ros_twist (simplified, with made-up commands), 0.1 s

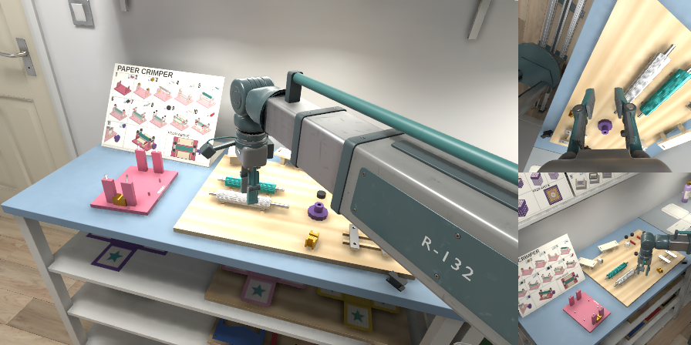R 462 -459 119, 0 -1 -100, 54 -84 0, 33. Base. Camera 324 109 529, 17 -84 -52, -97 -23 5

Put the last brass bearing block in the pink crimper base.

twist: {linear: {x: -0.037, y: 0.006, z: 0.150}, angular: {x: 0.00, y: 0.00, z: 0.17}}
gripper: {position: 0.033}
cmd_vel: {linear: {x: 0.000, y: 0.000}, angular: {z: 0.00}}
